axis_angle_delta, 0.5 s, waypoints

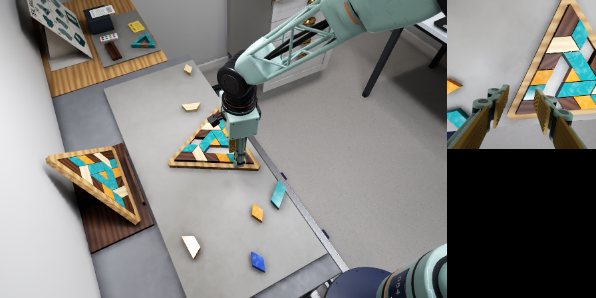R 729 -202 104, 1 0 -100, 53 -85 1, 50. Base. Camera 582 345 926, 19 -55 -81, -95 -31 -1

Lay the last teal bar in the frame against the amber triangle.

position: -11.5 4.1 0.0; rotation: 0.00 0.02 1.00 32.4
